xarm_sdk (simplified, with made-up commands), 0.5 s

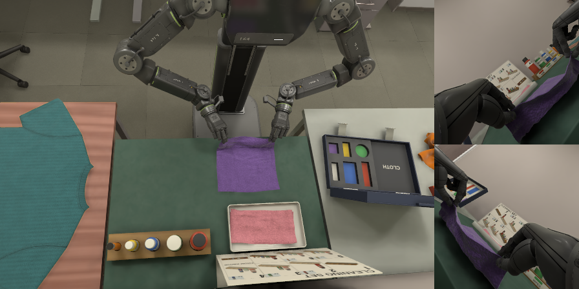R 377 -114 845, 63 30 -72, 65 30 70, 0, tips 13 26 104, 19 37 104, 4 39 104, -8 33 53, -18 33 48. L 378 74 847, 66 -22 -72, -68 22 -70, 0, tips 13 -30 104, 19 -40 105, 5 -37 105, -8 -34 52, -18 -33 47. Base. Camera 766 -261 1814, -36 11 -93, 6 99 9
right.set_servo_cartesian([376.6, -114.3, 845.2, 135.7, -0.2, 114.8])
right.set_gripper_position(0)
right.move_thumb(13.2, 25.8, 104.1)
right.move_index(19.2, 36.6, 103.5)
right.move_middle(4.4, 38.9, 104.2)
right.move_ring(-8.0, 33.4, 52.8)
right.move_little(-17.8, 33.2, 47.6)
left.set_servo_cartesian([378.0, 74.4, 846.5, -135.8, -0.1, -108.3])
left.set_gripper_position(0)
left.move_thumb(13.4, -29.7, 104.0)
left.move_index(19.4, -39.7, 104.8)
left.move_middle(4.9, -37.2, 104.8)
left.move_ring(-8.3, -33.5, 52.5)
left.move_little(-17.6, -33.0, 47.4)
base.move(0.0, 0.0, 0.0)

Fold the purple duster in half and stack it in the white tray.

right.set_servo_cartesian([378.8, -114.8, 848.5, 136.3, 0.0, 115.0])
right.move_thumb(14.0, 40.6, 99.8)
right.move_index(17.8, 33.1, 102.1)
right.move_middle(4.3, 33.3, 101.9)
right.move_ring(-8.0, 33.5, 49.6)
right.move_little(-17.5, 34.0, 44.6)
left.set_servo_cartesian([379.8, 74.4, 849.3, -136.1, 0.1, -108.5])
left.move_thumb(13.9, -42.2, 100.0)
left.move_index(17.4, -34.2, 102.8)
left.move_middle(4.1, -31.8, 102.2)
left.move_ring(-8.2, -33.5, 49.2)
left.move_little(-17.7, -33.8, 43.8)
